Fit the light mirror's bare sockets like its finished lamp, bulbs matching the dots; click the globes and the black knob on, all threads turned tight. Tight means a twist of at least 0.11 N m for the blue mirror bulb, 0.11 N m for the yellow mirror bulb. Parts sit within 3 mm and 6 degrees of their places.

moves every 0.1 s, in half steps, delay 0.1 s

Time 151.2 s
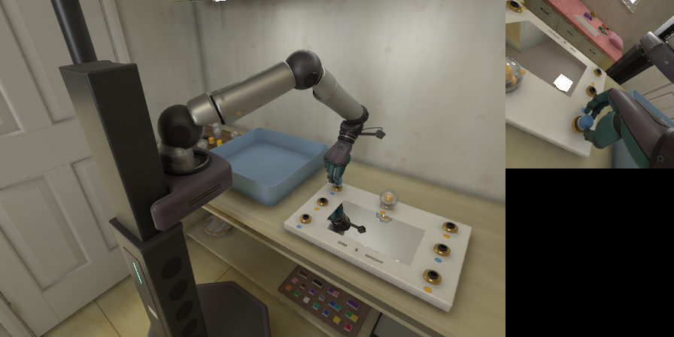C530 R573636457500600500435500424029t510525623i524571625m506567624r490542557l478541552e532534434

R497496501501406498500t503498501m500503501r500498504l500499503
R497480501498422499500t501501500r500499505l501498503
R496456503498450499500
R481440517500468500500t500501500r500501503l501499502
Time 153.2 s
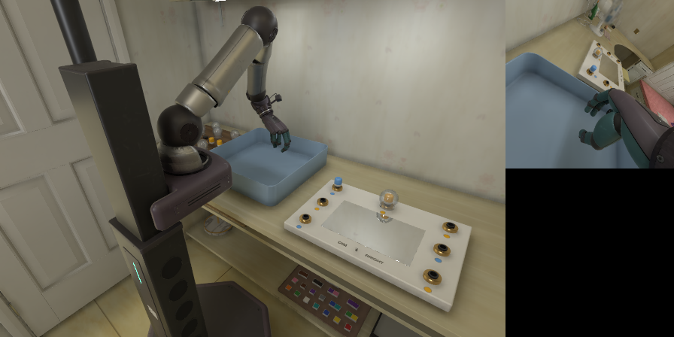C530 R520622505500600500572500430035t515522624i524571625m506572625r490540566l478539559e504510460

R400498586502448501500
R400498586502448501500
R400498586502446501500
R398498585500446500500
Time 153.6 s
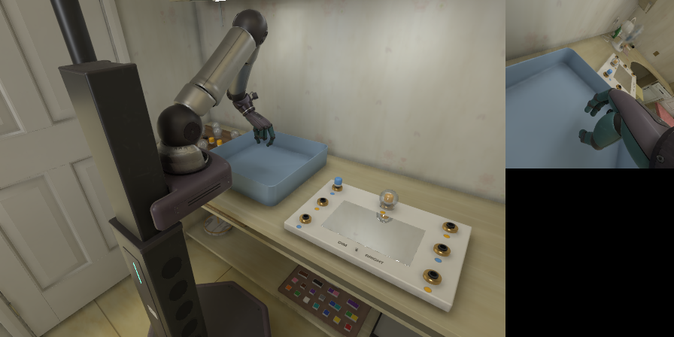C530 R504622520500600500589500454035t515522624i524571625m506572625r490540566l478539559e498512468

R400498586500446500500
R400498586503448499500
R401498585502448501500
R400498586502448501500
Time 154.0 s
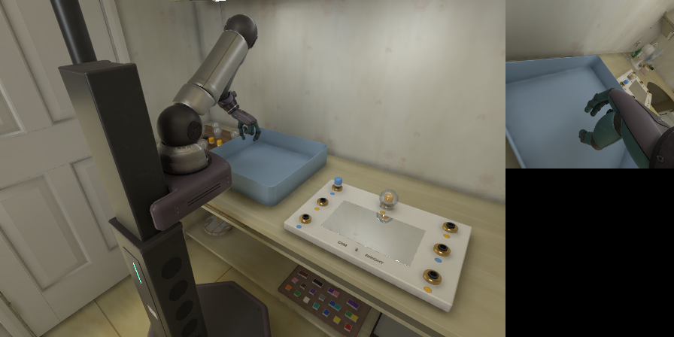C530 R490622532500600499598500479035t515522624i524571625m506572625r490540566l478539559e492514474

R401498585500446500500
R400498586500446500500
R400498586503446499500
R400498586502446501500
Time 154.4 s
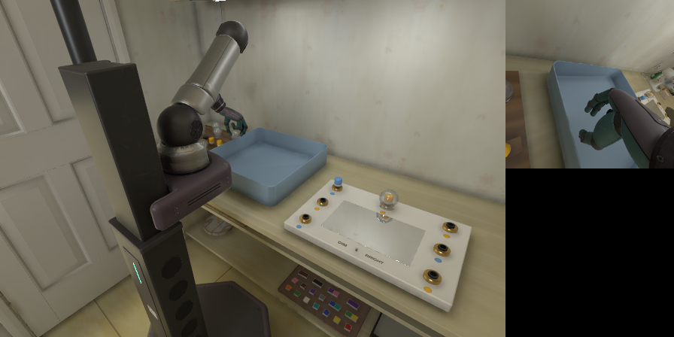C530 R474622546500600499600500508035t515522624i524571625m506572625r490540566l478539559e485518481

R401498585502448501500
R401498585502448501500
R403498586503448499500
R401498585503446499500
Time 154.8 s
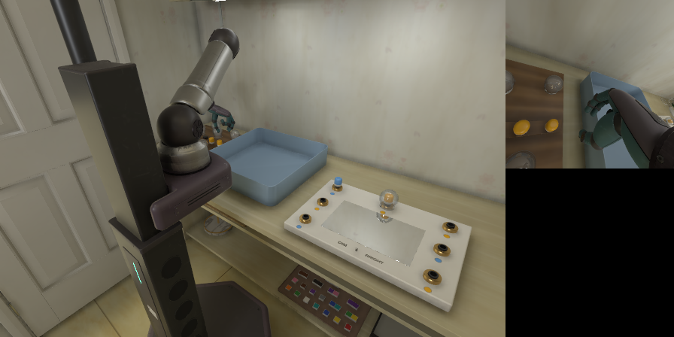C530 R458622561500600499593501536035t515522624i524571625m506572625r490540566l478539559e478523487

R400498586502446501500
R401498585502446501500
R403500586502448501500
R403504586502448501500
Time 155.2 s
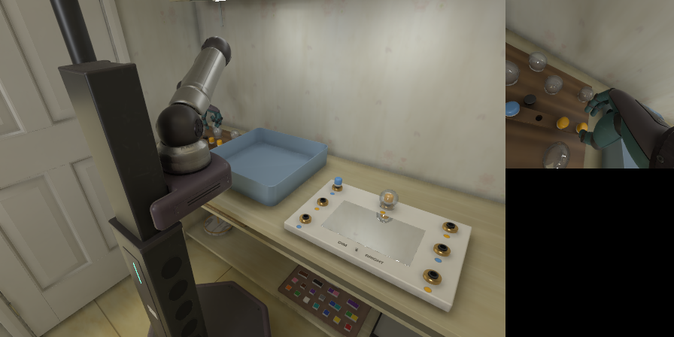C530 R442622575500600499578501562035t515522624i524571625m506572625r490540566l478539559e470529493

R403510586502448501500
R404524582502446501500
R409538578503448499500
R429550562503456499500
